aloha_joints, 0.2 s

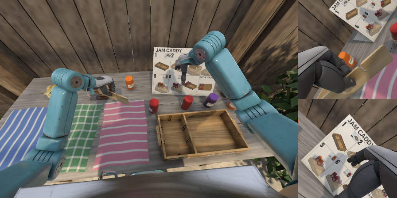R joints 51 29 -33 108 30 -98 37, 544 -200 1033, 0 0 -100, 100 0 0, 96, tips 15 -12 123, 21 106 124, 4 106 125. L joints 30 17 -15 113 31 -89 -3, 505 161 966, 6 -4 -100, -86 50 -7, 0, tips 15 -40 124, 21 -53 125, 4 -53 125. Torso joints 348. Base. Camera 128 -6 1396, 60 -5 -80, -8 -100 0
[0.519, 0.302, -0.256, 1.966, 0.549, -1.550, -0.052, 0.00, 0.015, -0.040, 0.124, 0.021, -0.053, 0.125, 0.004, -0.053, 0.125, 0.897, 0.508, -0.572, 1.889, 0.516, -1.719, 0.652, 1.00, 0.015, -0.012, 0.123, 0.021, 0.106, 0.124, 0.004, 0.106, 0.125, 0.348, 0.000, 0.000, 0.000]

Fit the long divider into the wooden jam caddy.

[0.489, 0.286, -0.309, 2.041, 0.591, -1.564, -0.083, 0.00, 0.019, -0.071, 0.108, 0.019, -0.033, 0.115, 0.005, -0.041, 0.119, 0.897, 0.508, -0.572, 1.889, 0.516, -1.718, 0.653, 1.00, 0.015, -0.012, 0.123, 0.021, 0.106, 0.124, 0.004, 0.106, 0.125, 0.348, 0.000, 0.000, 0.000]
